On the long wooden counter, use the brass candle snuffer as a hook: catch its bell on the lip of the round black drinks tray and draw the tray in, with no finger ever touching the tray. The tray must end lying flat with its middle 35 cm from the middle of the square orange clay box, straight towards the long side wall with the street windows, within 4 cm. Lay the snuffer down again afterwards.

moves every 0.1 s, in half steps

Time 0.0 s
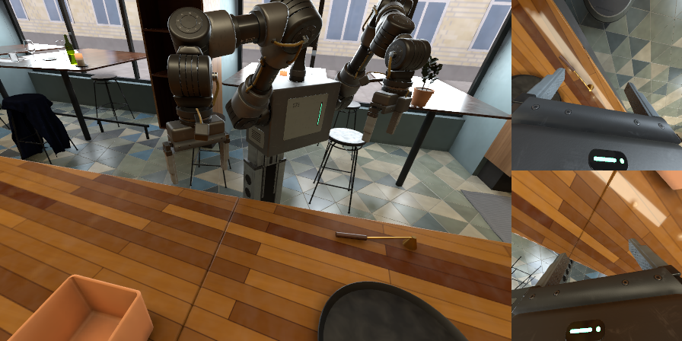C533 R469584365500600500415500448110e520505405 L592575407500600500585500553110e608497477

hold
R500500502503504508500
R498500502510510519500
R498500504515516529500
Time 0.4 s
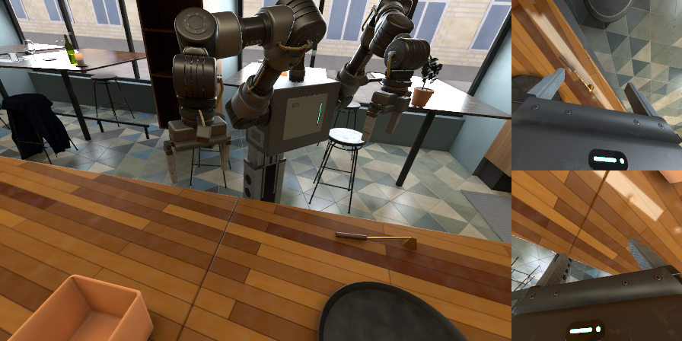C533 R469584365495600502413497450110e523507404 L592575407500600500585500552110e608497477

R500500504515518533500
R501498506515518533500
R499498506515518533500
R497498506517518530500
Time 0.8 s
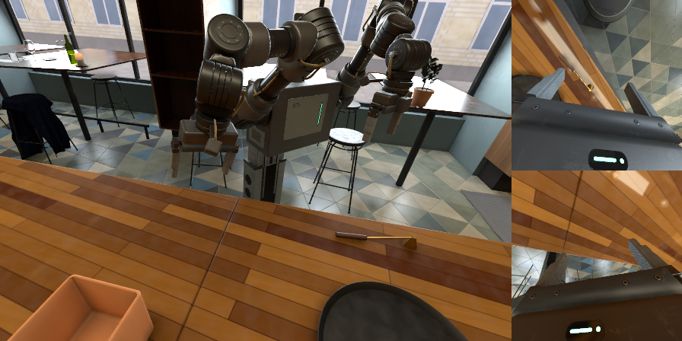C533 R469584366472595516410480461110e534514402 L592575407500600500585500553110e608497477

R497498506517518530500
R496496504515516533500
R499498506515516533500
R501498506513514525500
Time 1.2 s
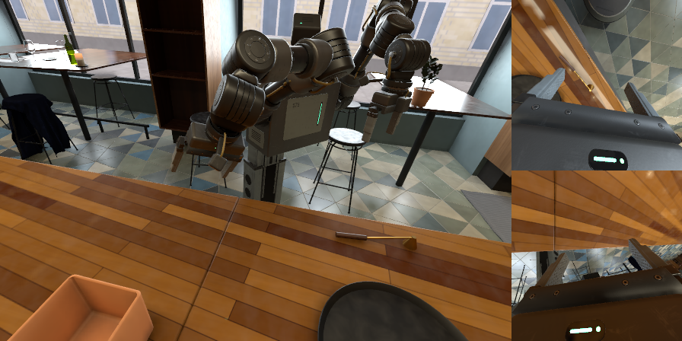C533 R468583367458586528411467467110e542523400 L592575407500600500585500553110e608497477

R502498504e510510499
hold
hold
hold
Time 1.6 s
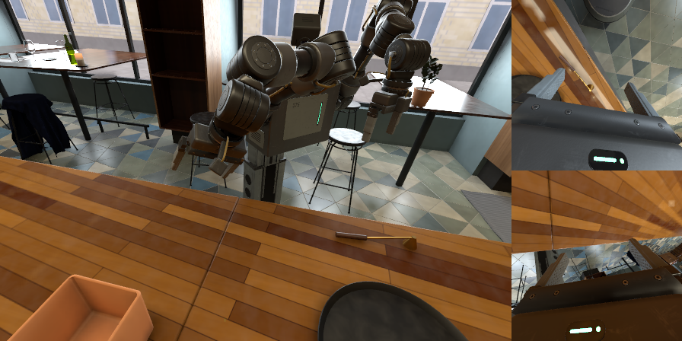C533 R468583368454583532412463470110e543524400 L592575407500600500585500553110e608497477

hold
R500500500e495484511
Re490470521
Re485460526
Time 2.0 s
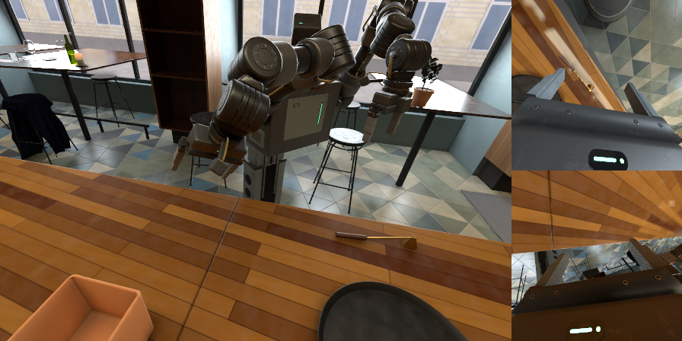C533 R468583367454583532412463470110e542521401 L592575407500600500585500553110e608497477

Re485462526
R500500500500500500460e482464524 L500498502500500500460
R518492496500492496460e489466531 L505512489501492506460
R541478490499478490460e498466542 L513530469502482516460
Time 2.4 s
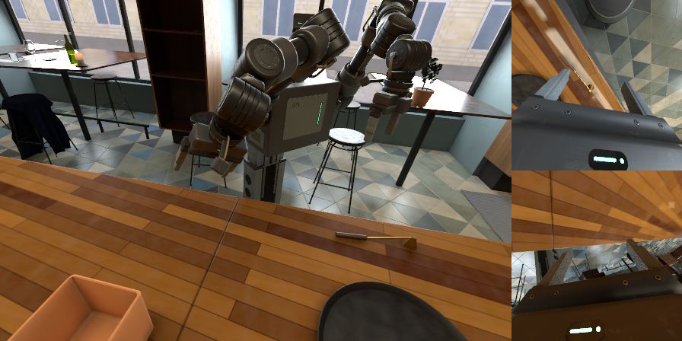C533 R469582367455584531412465467095e538514406 L592576406498600500583501555089e609497477

R561466486498468484460e502460554 L521546454504474522460
R571462485498464480460 L527550449505470526460
R571464485500464480460 L527550451505468526460
R567464485500464478500 L521548450503468526463
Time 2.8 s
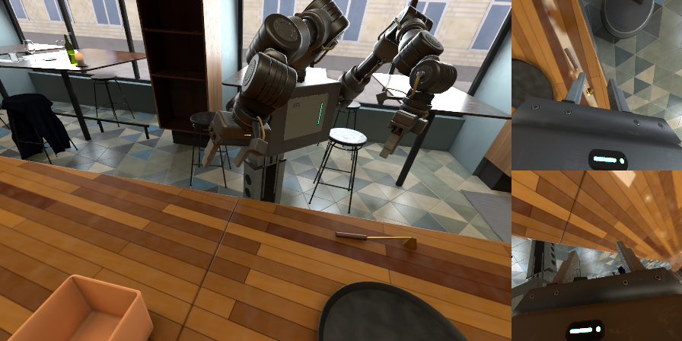C533 R483575364460589520419475447070e538507416 L597585396481598502570512571034e621507467

R565464485500464478500 L519546450502470524500
R565464485498464478500 L521546448502470524500
R567464487498464480500 L521550450502470524500
R569464487498464480500 L523554449503470526500
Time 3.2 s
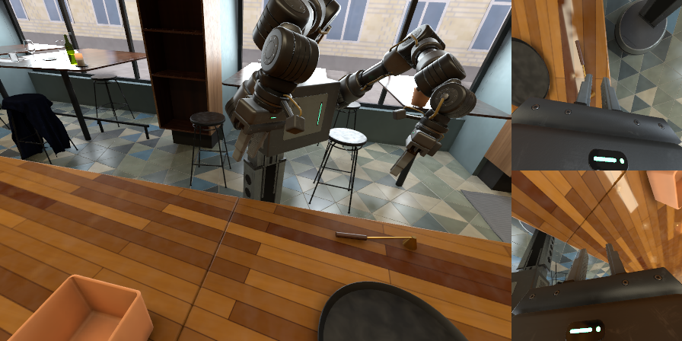C533 R494569362467594511430484431034e534501424 L600593388468595499554520582018e633519459

R569464487500464480500 L523560449502472524500
R569464487500466478500 L521568452502474522500
R567464485500466478500 L517576454502476520500
R567464485498466478500 L518586456502478518500
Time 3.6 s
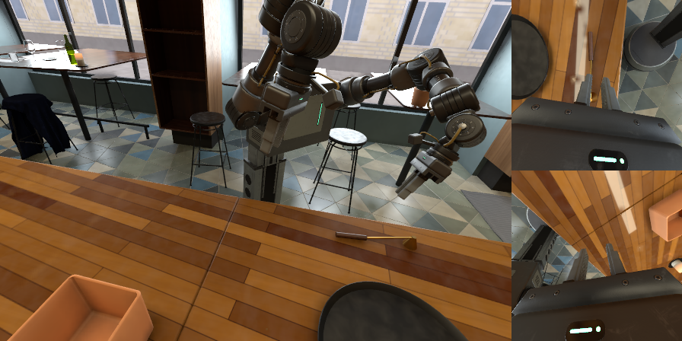C533 R508562359478598505446492416034e527495428 L605606378454589494535524590018e642534453

R567474487498464478500 L520590458502478518500
R567488489500466480500 L520592460502478518500
R552498493500474484500 L517570468501482514500
R528502495 L508536483
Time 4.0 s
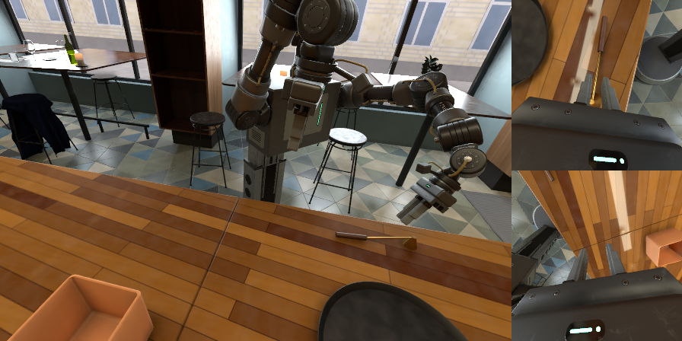C533 R521559357491600501466497406034e520493428 L609624370445583488518526595018e647550448

L501508494
hold
hold
hold
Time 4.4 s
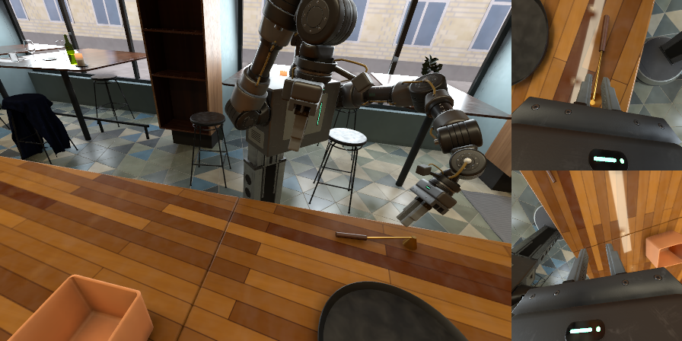C533 R520559357492600500467498406034e520493427 L608624370445583487518526595018e647551447

hold
R502502498
hold
R500500500
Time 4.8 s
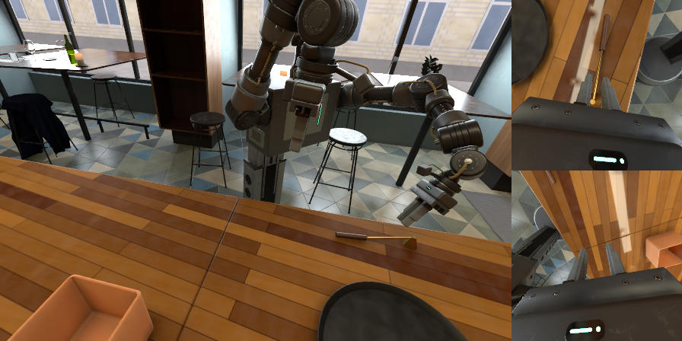C533 R521559357492600500467498406034e520493427 L609624370445583488518526595018e647551447

hold
hold
R504504500500498500500 L498504500
R524522496499488494500 L492524499
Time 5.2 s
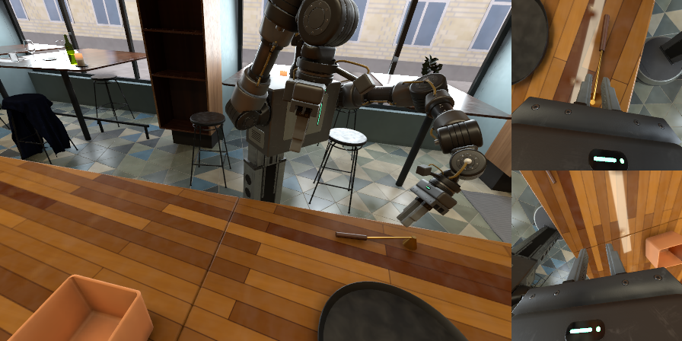C533 R521560357492600500467498405034e520493427 L608625370445583487518526595018e647551447

R546546493499478488500 L484546498
R557570490498472484500e544524481 L479558496500500502500
R561584490498472484500 L481556494
R559592490498472484500 L485546493
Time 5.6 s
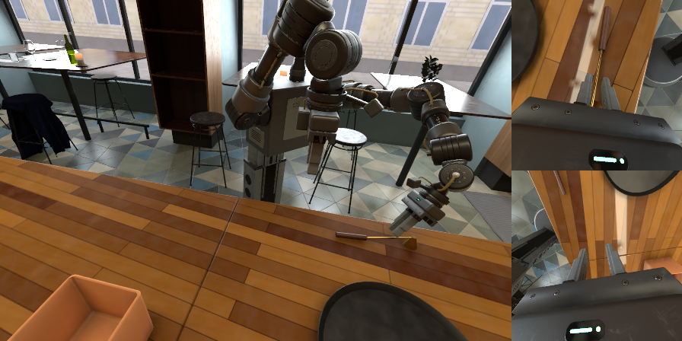C533 R532573355502600499484499401034e527497424 L605635369445582488518526595018e646557445

R559594492498472484500 L485538495500498500500
R556592492498472484500 L484530498
R552584493499476486500 L484524500
R536556496499484490500
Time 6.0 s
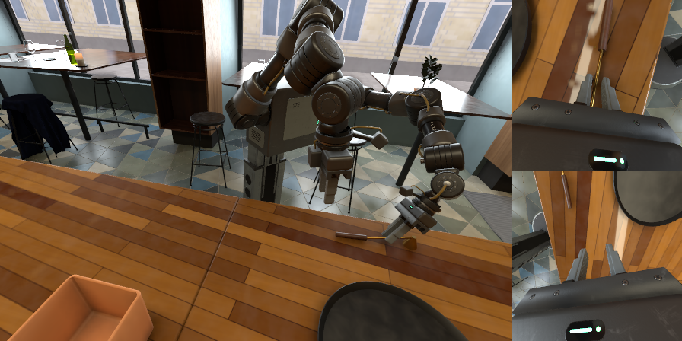C533 R543590353511599500502499400034e535504418 L602641369445582487517526595018e645562443

R516526498 L498504498
hold
L500498502500500500482
hold
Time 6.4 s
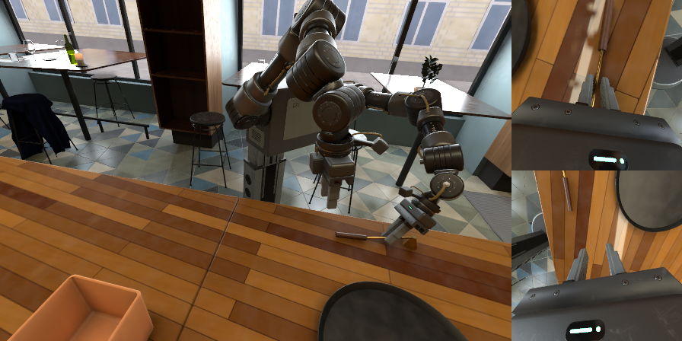C533 R544592354513599500503499400034e536505417 L602641369445582487517526595008e644562443

L500500500
hold
L500498500
L504478502
L506454501
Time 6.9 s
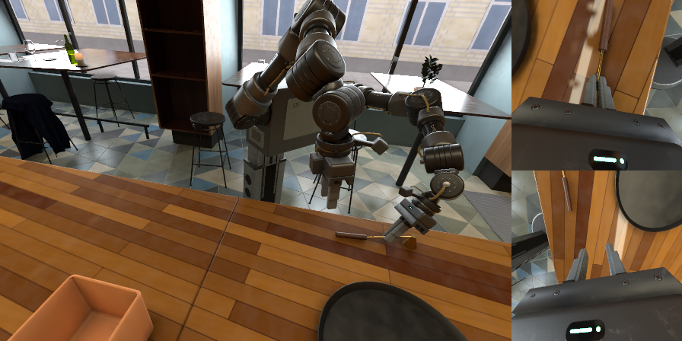C533 R544592353513599500503499400034e536505417 L602640369445582487517526595005e645561443

L504432498
L493428495
L481422488500498500500
R500500500 L468418479500494500500
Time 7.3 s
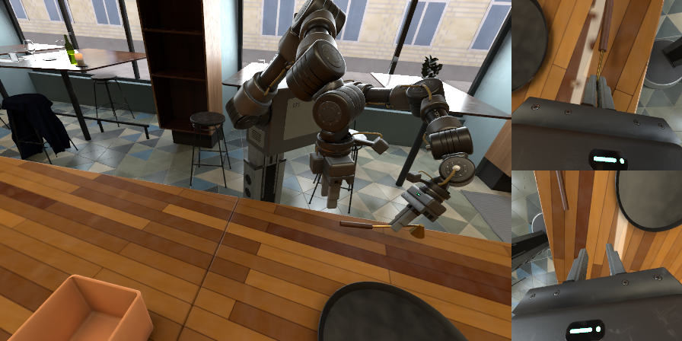C533 R544592353513599500503499400034e536505417 L601626367445582487517526595005e643553445

L453416473500492498500
L440418468500492498500
L430426467500490498500
L424436466500490500500
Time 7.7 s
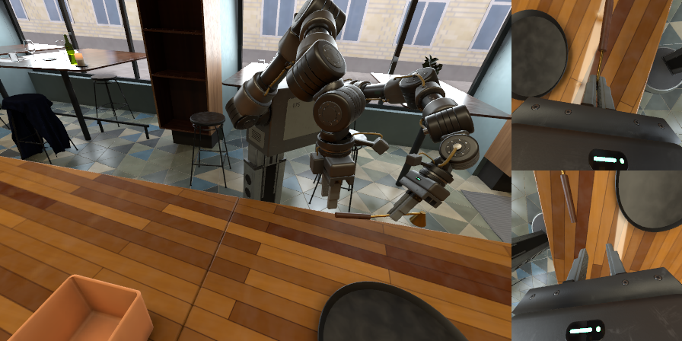C533 R544592353513599500503499400034e536505417 L591611361447583484512526596005e633546443

L416450468500490500500
L414466469500490500500
L413486473500488498500
L417498476500488498500
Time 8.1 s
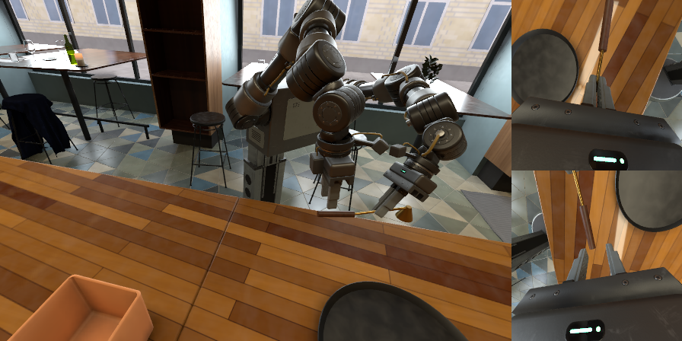C533 R544592353513599500503499400034e536505417 L575604355448583481505526597005e618545439

L446504485
L477502494
hold
hold
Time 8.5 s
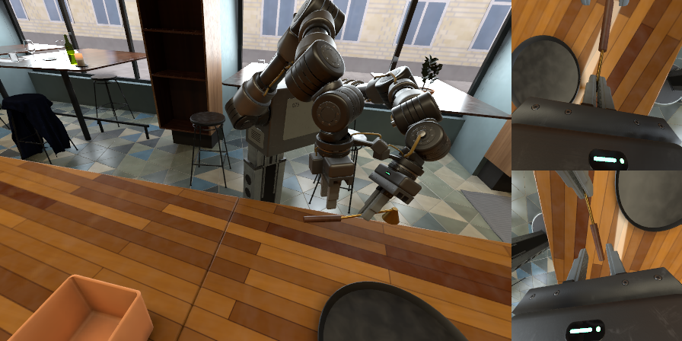C533 R543592353513599500503499400034e536505417 L567604353450584479502526597005e613546438

hold
hold
hold
R496498500
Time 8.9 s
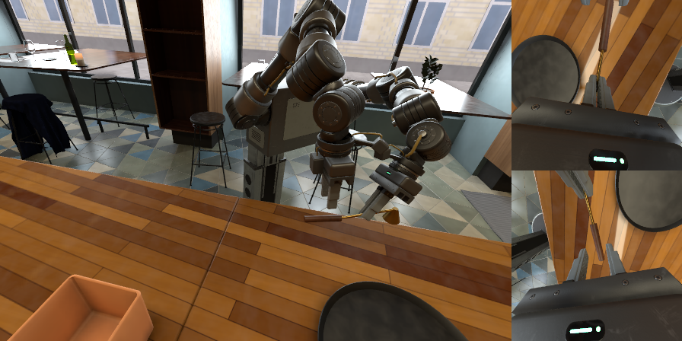C533 R544592353513599500503499400034e536505417 L568604353450584479502526597005e613546438

R496498502
R498498502
hold
hold
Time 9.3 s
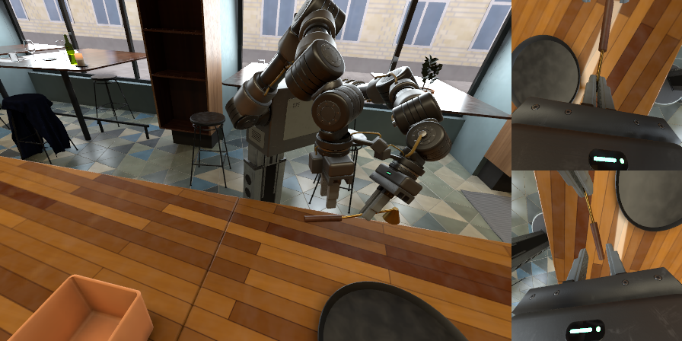C533 R543592354513599500503499400034e536505417 L568604354450584479502526597005e613546438

hold
R504526500
R510552499
R512564501
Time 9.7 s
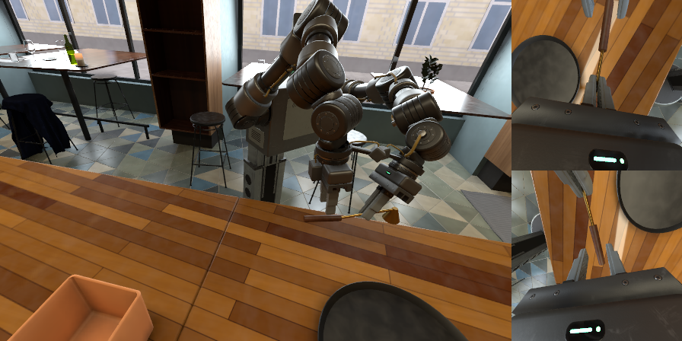C533 R544598353513599500503499400034e538507416 L568604354450584479502526597005e613546438

R510556499 L500500500
R506544499
R504534502
R502518502
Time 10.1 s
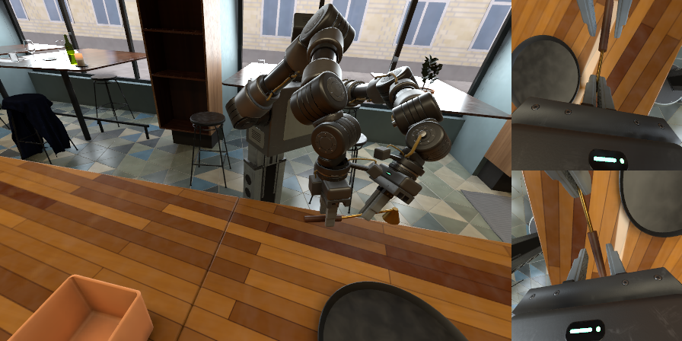C533 R545606353513599500503499400034e542512413 L567604354450584479502526597005e613546438

hold
hold
R500500500500500500467
hold
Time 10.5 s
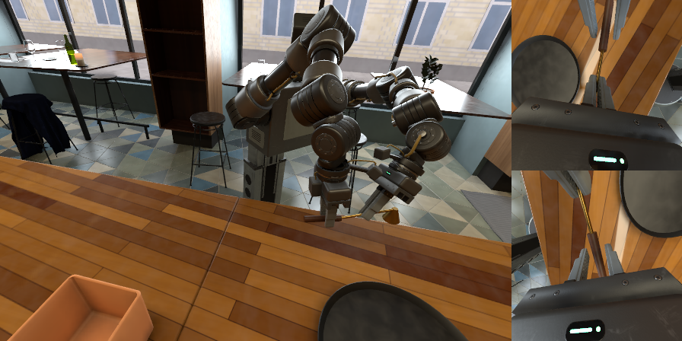C533 R546607353513599500503499400023e542512413 L568604354450584479502526597005e613546438

hold
hold
L500500500500500500527
hold
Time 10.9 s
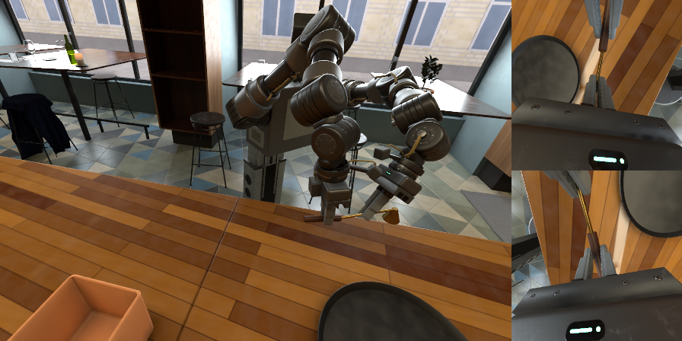C533 R546607353513599500503499400015e542512413 L567604354450584479502526597007e613546438

hold
hold
hold
hold
L502496502
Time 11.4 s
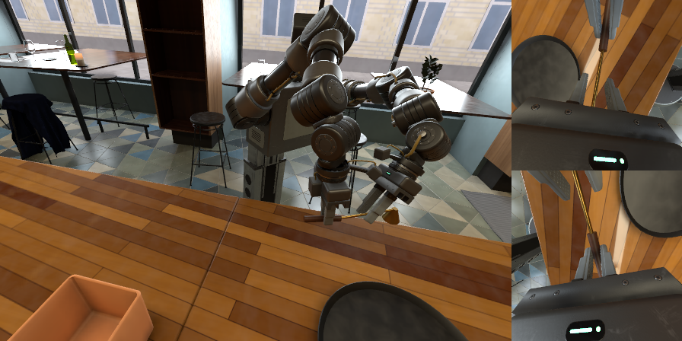C533 R546607353513599500503499400015e542512413 L567604353450584479502526597032e613546438

L511480505
L523462510
L535450510
R498500498500502500500 L543448508
